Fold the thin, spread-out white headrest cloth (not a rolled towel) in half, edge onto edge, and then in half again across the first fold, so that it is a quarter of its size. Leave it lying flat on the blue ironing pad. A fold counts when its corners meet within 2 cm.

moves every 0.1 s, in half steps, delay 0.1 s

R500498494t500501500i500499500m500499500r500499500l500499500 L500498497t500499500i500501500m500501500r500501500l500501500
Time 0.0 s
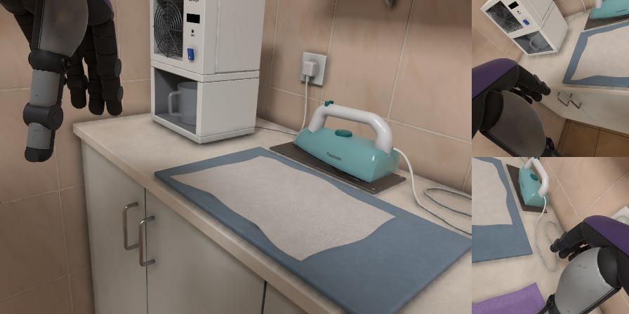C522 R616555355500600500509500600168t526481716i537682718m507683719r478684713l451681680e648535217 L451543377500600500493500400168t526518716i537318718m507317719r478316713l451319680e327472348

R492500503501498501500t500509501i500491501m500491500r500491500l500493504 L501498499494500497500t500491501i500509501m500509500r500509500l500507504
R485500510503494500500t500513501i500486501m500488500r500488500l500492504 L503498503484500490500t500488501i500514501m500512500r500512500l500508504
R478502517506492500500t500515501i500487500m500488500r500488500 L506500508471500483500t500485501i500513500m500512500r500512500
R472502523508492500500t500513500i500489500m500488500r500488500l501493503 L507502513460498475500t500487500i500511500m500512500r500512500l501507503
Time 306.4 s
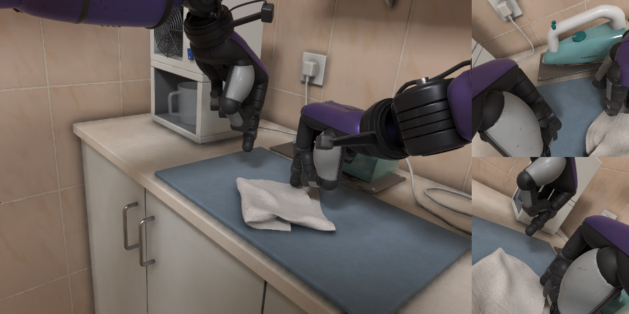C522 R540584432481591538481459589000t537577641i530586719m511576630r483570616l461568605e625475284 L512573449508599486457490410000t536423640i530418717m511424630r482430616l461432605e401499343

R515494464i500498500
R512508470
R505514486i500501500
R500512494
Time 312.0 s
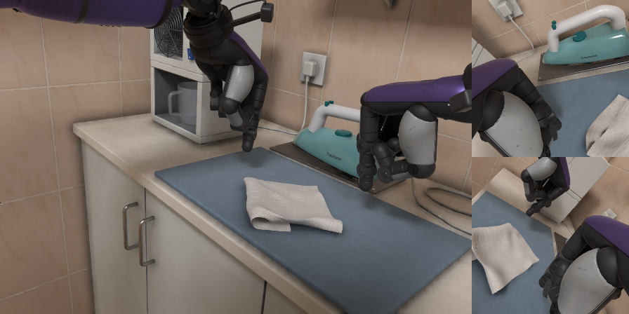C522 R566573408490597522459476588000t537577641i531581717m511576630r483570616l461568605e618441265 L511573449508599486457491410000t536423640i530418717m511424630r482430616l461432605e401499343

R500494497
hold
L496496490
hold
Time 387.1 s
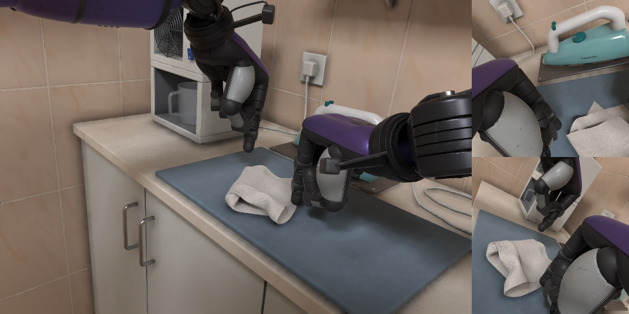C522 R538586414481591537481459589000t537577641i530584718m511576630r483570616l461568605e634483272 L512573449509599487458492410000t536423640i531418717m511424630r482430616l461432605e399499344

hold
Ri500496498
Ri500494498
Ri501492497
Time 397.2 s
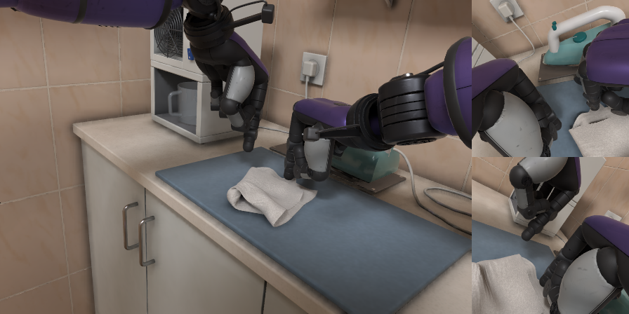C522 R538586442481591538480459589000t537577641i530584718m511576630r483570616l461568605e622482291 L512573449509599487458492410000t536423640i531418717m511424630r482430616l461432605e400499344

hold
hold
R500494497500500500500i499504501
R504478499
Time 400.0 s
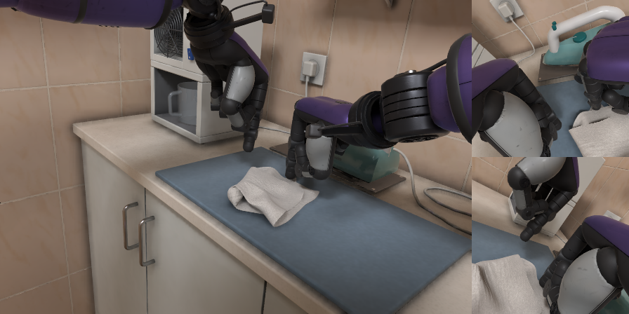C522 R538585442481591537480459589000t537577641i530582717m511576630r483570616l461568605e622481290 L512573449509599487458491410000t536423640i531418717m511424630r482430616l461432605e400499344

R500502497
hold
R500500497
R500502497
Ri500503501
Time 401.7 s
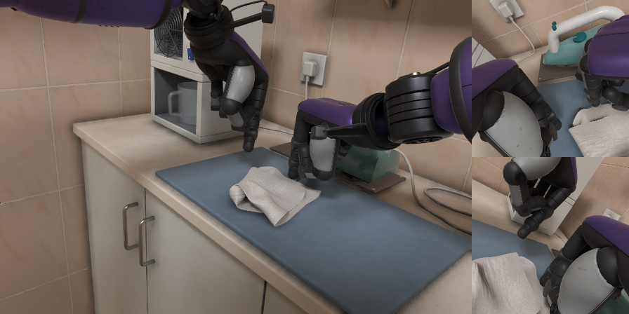C522 R540586443481591537480460589000t537577641i530585718m511576630r483570616l461568605e622482290 L512573449509599487458492410000t536423640i531418717m511424630r482430616l461432605e400499344

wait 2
Ri499500500
Ri500499500
R503486497
R506464497501502499500
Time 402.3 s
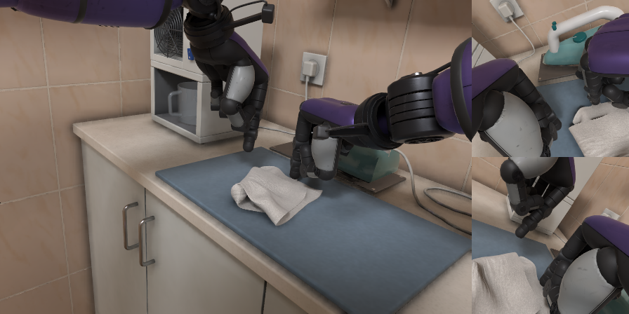C522 R541586443481591537480459589000t537577641i530585718m511576630r483570616l461568605e622482290 L512573449509599487458491410000t536423640i531418717m511424630r482430616l461432605e400499344

R518448484
R538448458
R553460440
R561478431
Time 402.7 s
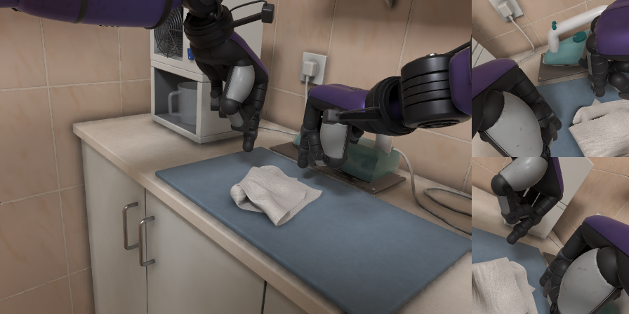C522 R545577439482590539481458589000t537577641i530584718m511576630r483570616l461568605e625476284 L512573449509599486458491410000t536423640i531418717m511424630r482430616l461432605e400499344

R554492438
R539498451
R522502469
R508502486
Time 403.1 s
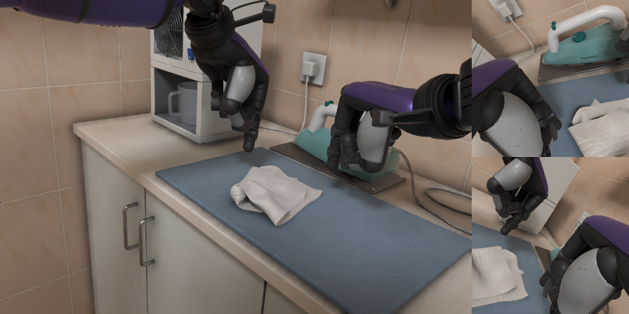C522 R557573427482590540482457588000t537577641i530584718m511576630r483570616l461568605e634476268 L512573449508599486458491410000t536423640i531418717m511424630r482430616l461432605e400499344

hold
hold
hold
R480502503
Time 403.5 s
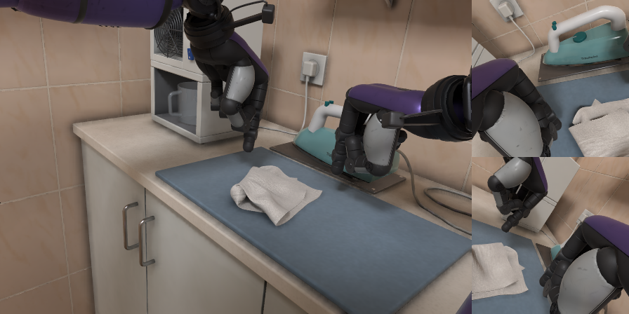C522 R558574425481591538481459589000t537577641i530584718m511576630r483570616l461568605e634474267 L512573450509599487458491410000t536423640i531418717m511424630r482430616l461432605e400499344

R458514509499500499500
R441534512
R441548512
R459542505
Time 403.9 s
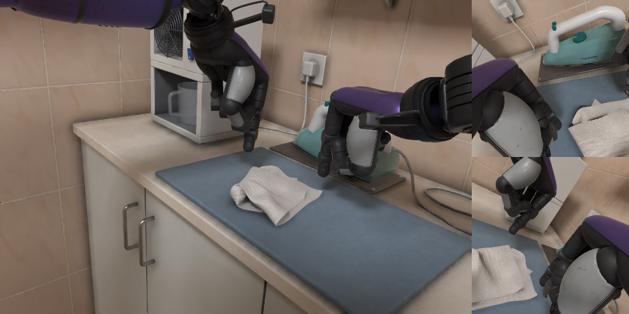C522 R550578428482591537481460590000t537577641i530584718m511576630r483570616l461568605e631474274 L512573450509599487458492410000t536423640i531418717m511424630r482430616l461432605e399499344

R480528500
R494510497503498503500
hold
hold
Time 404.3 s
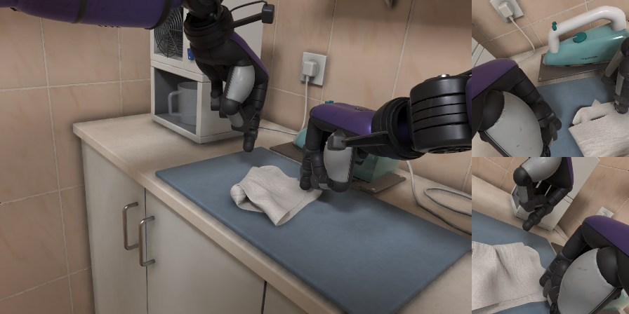C522 R544585429483591537480460590000t537577641i530584718m511576630r483570616l461568605e630481279 L512573449509599487458492410000t536423640i531418717m511424630r482430616l461432605e399499344

hold
hold
hold
R500500497
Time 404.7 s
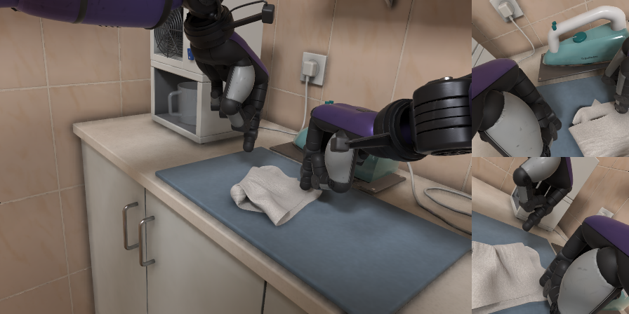C522 R544585429482591537480460589000t537577641i530584718m511576630r483570616l461568605e630482279 L512573449509599487458491410000t536423640i531418717m511424630r482430616l461432605e400499344

hold
R501500499
R501500499
R500500497
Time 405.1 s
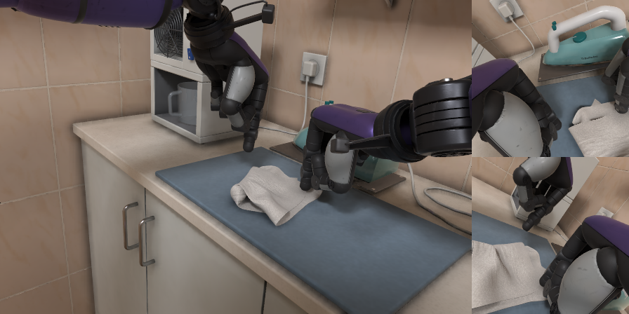C522 R544585429482591537480460589000t537577641i530584718m511576630r483570616l461568605e630482279 L512573449509599487458491410000t536423640i531418717m511424630r482430616l461432605e400499344

hold
R500500497
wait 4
R506500497i500499500
R510500496
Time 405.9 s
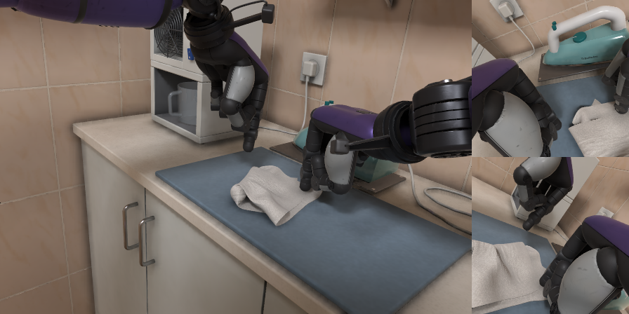C522 R544586429482591537480460589000t537577641i530584718m511576630r483570616l461568605e630483279 L512573449509599487458491410000t536423640i531418717m511424630r482430616l461432605e400499344

R513500496
R513500496
R513498496
R515500496
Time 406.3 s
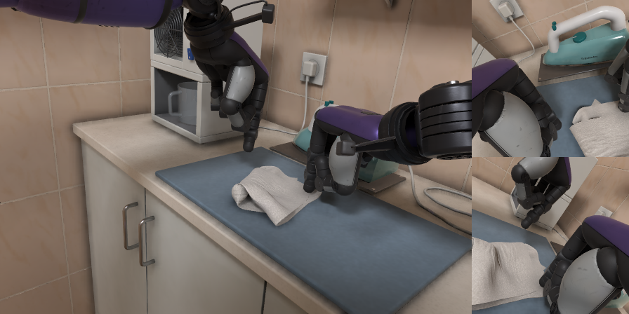C522 R546586428482591537480460589000t537577641i530582718m511576630r483570616l461568605e631483277 L512573449509599487458491410000t536423640i531418717m511424630r482430616l461432605e400499344

R515500496i500502500
R513500496
R513500496
R513500496i499504501
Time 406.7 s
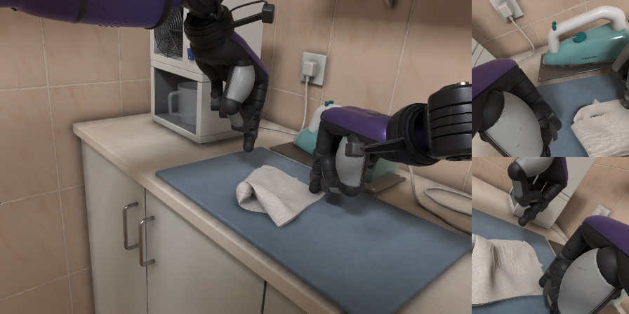C522 R549586428481591537480459589000t537577641i531581717m511576630r483570616l461568605e632483275 L512573449509599487458491410000t536423640i531418717m511424630r482430616l461432605e400499344

R515500496
R515502496i499505502
Ri499506502
hold
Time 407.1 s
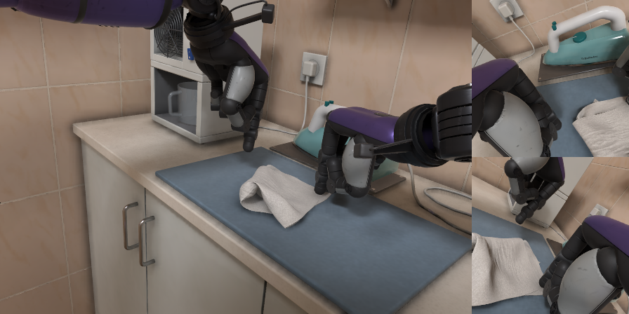C522 R552586427481591537480459589000t537576641i530582717m511576630r483570616l461568605e633483274 L512573449509599487458491410000t536423640i531418717m511424630r482430616l461432605e400499344

hold
R501478499
R507458504500502500500i499505501
R515448528i499503501
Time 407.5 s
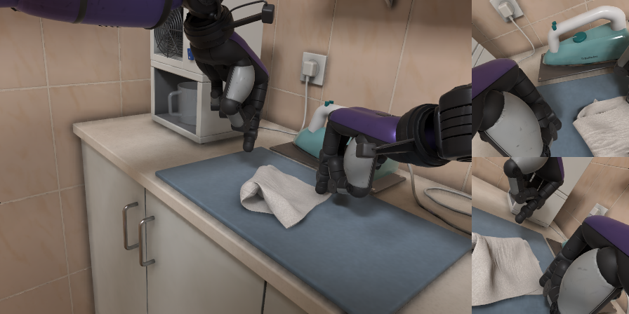C522 R552585427481591537480459589000t537577641i530584718m511576630r483570616l461568605e633482273 L512573450509599487458491410000t536423640i531418717m511424630r482430616l461432605e400499344

R522454549i500501500
R519470552i500501500
R515486539
R507494518i500499500
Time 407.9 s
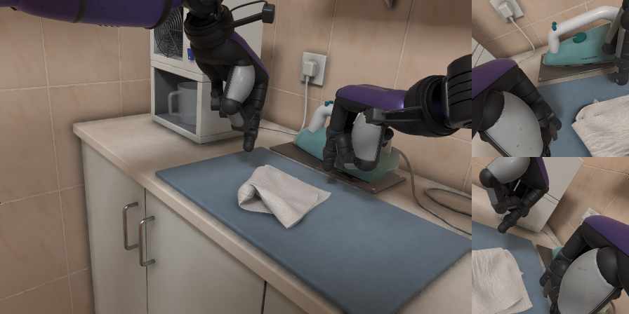C522 R556576436481591536481460590000t537577641i530584718m511576630r483570616l461568605e628472278 L512573450509599487458492410000t536423640i531418717m511424630r482430616l461432605e399499344

Ri500498500
Ri500499500
hold
R497498494i500501500
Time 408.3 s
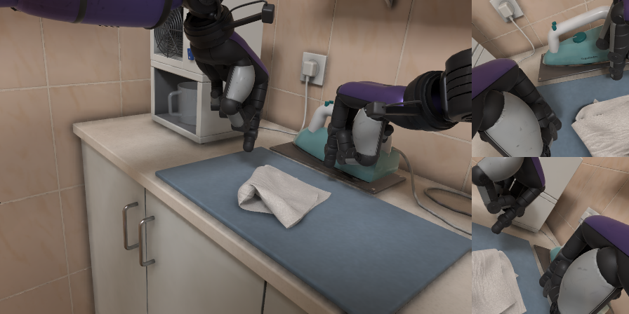C522 R557576438481591537481460590000t537577641i530583718m511576630r483570616l461568605e626471280 L512573449509599487458492410000t536423640i531418717m511424630r482430616l461432605e400499344

R487500479503500500500
R474506461
R465524450503500500500
R460540450
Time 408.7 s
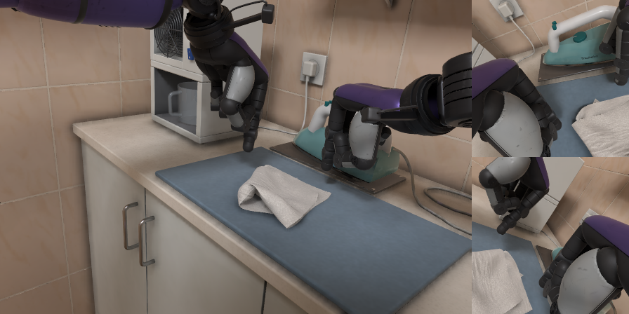C522 R554577435482591538481459589000t537577641i531581717m511576630r483570616l461568605e629475277 L512573449509599486458491410000t536423640i531418717m511424630r482430616l461432605e400499344

R471544466501500501500
R487532485
R496516493i499503501
hold
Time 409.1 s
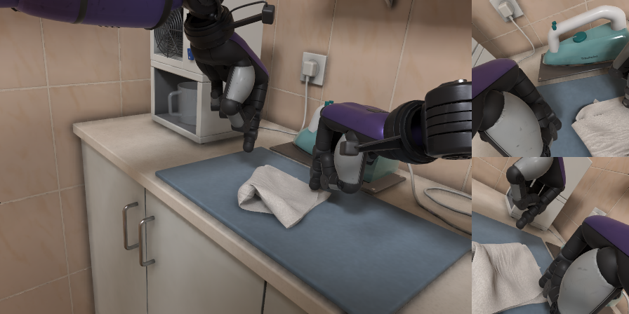C522 R548585428483590540482458589000t537576641i531580717m511576630r483570616l461568605e633485275 L512573450509599487458492410000t536423640i531418717m511424630r482430616l461432605e400499344

hold
hold
hold
hold
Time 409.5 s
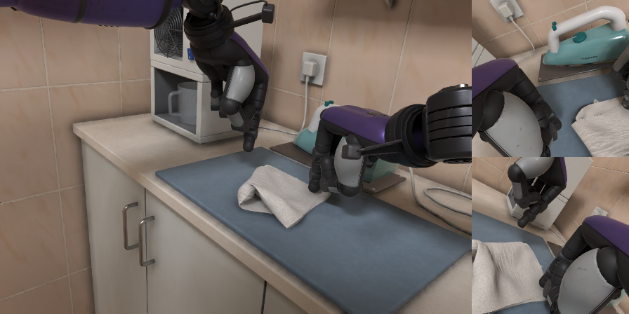C522 R548585428482590539481458589000t537577641i530581717m511576630r483570616l461568605e634486274 L512573449509599487458492410000t536423640i531418717m511424630r482430616l461432605e400499344

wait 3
R500500497
hold
hold
Ri500503501
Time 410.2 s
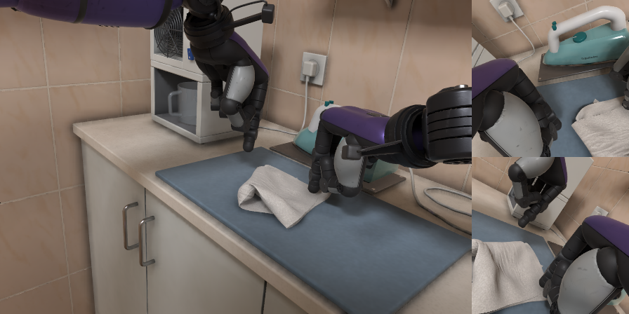C522 R548585428482590539481458589000t537577641i530582717m511576630r483570616l461568605e634486275 L512573449509599487458491410000t536423640i531418717m511424630r482430616l461432605e400499344

R499498499
hold
Ri499502501
hold
Ri499502501
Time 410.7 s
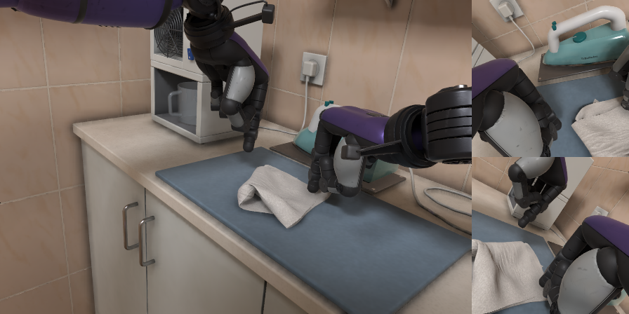C522 R548585428482590539481458589000t537577641i530583718m511576630r483570616l461568605e633486275 L512573449509599487458491410000t536423640i531418717m511424630r482430616l461432605e400499344

hold
Ri500499500
R503498497
R508500497
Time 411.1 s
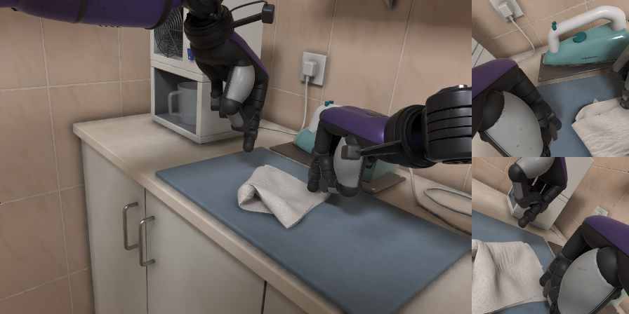C522 R548585428482590539481458589000t537577641i530584718m511576630r483570616l461568605e633486275 L512573449509599487458491410000t536423640i531418717m511424630r482430616l461432605e400499344

R511498497
R511498497
R511498497
R511500497
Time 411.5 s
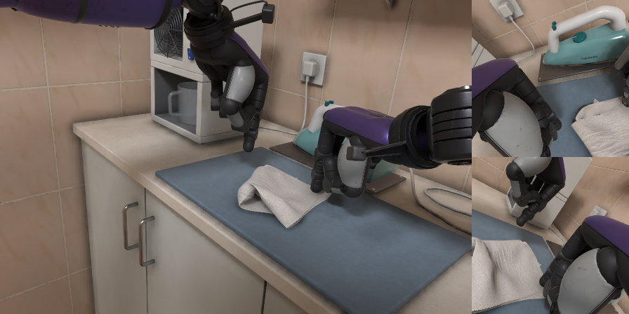C522 R550586427482590539481458589000t537577641i530584718m511576630r483570616l461568605e634486274 L512573449509599487458491410000t536423640i531418717m511424630r482430616l461432605e400499344

R511500497
R510500498
R511502500
R513502498
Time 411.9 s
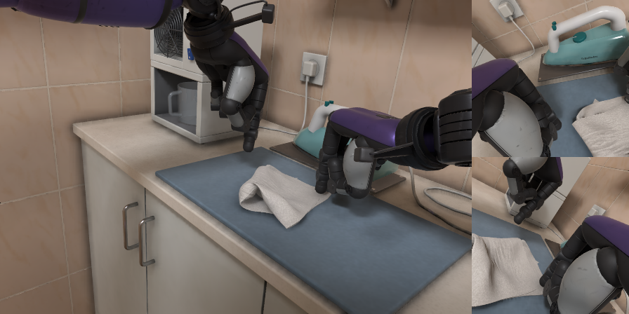C522 R552586427481590539481458589000t537577641i530584718m511576630r483570616l461568605e635487272 L512573449509599487458491410000t536423640i531418717m511424630r482430616l461432605e400499344

R511500497
hold
hold
hold
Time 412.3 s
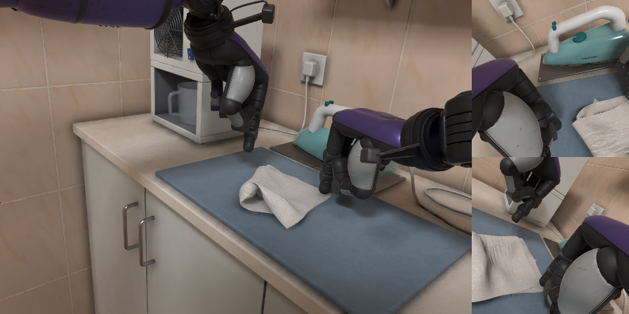C522 R554586427481590539481458589000t537577641i530584718m511576630r483570616l461568605e635487272 L512573449509599487458491410000t536423640i531418717m511424630r482430616l461432605e400499344

R501478499499500499500
R506460503496500499500
R512448525
R516450546
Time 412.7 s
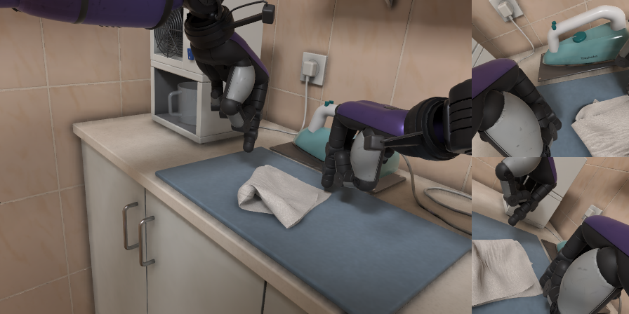C522 R555581428481591538481459589000t537577641i530584718m511576630r483570616l461568605e634482272 L512573449509599486458491410000t536423640i531418717m511424630r482430616l461432605e400499344

R518468548
R512484537
R506492517
hold
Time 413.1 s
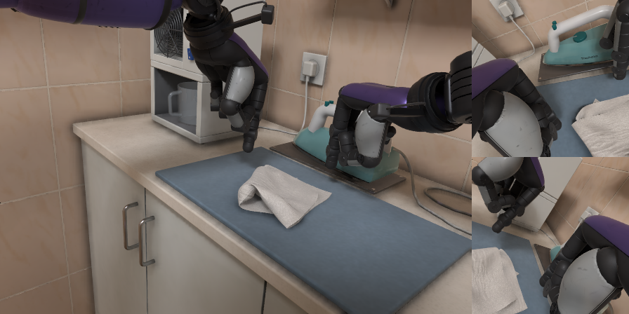C522 R558576438481591536480460590000t537577641i530584718m511576630r483570616l461568605e627471278 L512573450509599487458491410000t536423640i531418717m511424630r482430616l461432605e399499344

hold
hold
hold
hold
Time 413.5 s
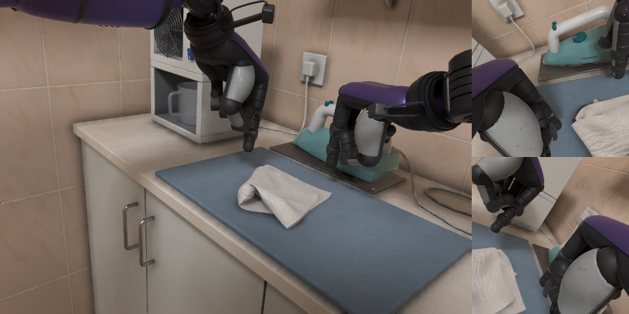C522 R558576438482591537481460590000t537577641i530584718m511576630r483570616l461568605e627472278 L512573449509599487458491410000t536423640i531418717m511424630r482430616l461432605e400499344

R487498479501498501500
R470506459
R458524448503500500500
R457542450
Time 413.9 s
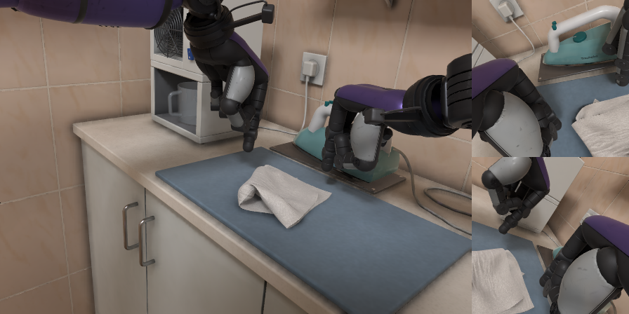C522 R554577433482591538481459589000t537577641i530584718m511576630r483570616l461568605e629474276 L512573449509599486458491410000t536423640i531418717m511424630r482430616l461432605e400499344

R470544465
R487532485
R496516493
hold
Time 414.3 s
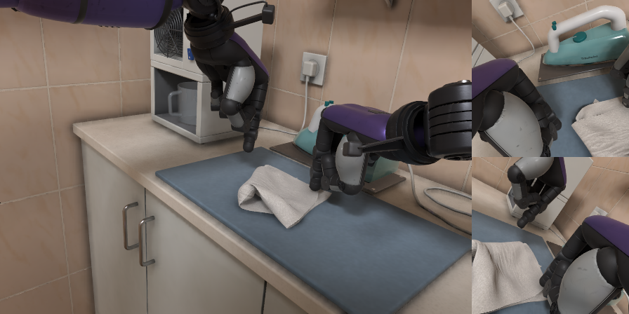C522 R549585427482591539481458589000t537577641i530584718m511576630r483570616l461568605e634485274 L512573450509599487458492410000t536423640i531418717m511424630r482430616l461432605e400499344

R500498497
hold
hold
hold
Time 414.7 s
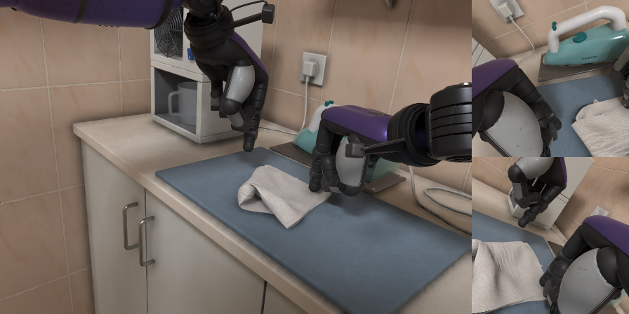C522 R548585427481591538480459589000t537577641i530584718m511576630r483570616l461568605e634485274 L512573449509599487458491410000t536423640i531418717m511424630r482430616l461432605e400499344

R500498497
R500500497
hold
R500500497
R500500497
hold
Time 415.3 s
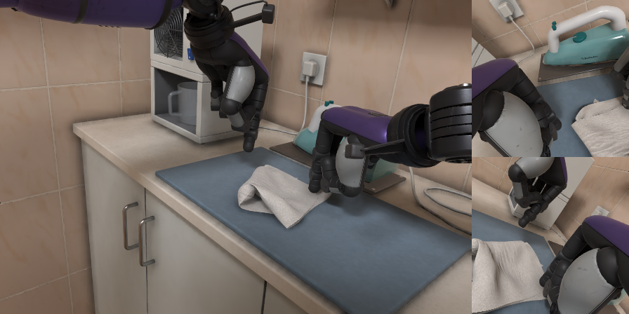C522 R548585427481591538481459589000t537577641i530584718m511576630r483570616l461568605e634486274 L512573449509599487458491410000t536423640i531418717m511424630r482430616l461432605e400499344

hold
R500500497
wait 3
R501500499
R504500499
R508500497
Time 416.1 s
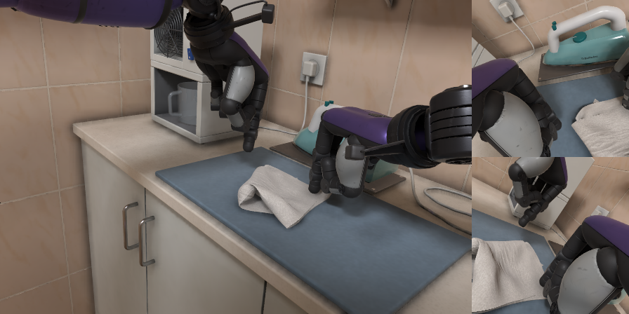C522 R548586427481591538480459589000t537577641i530584718m511576630r483570616l461568605e634486274 L512573449509599487458491410000t536423640i531418717m511424630r482430616l461432605e400499344

R513500498
R513500498
R513500498
R513500498
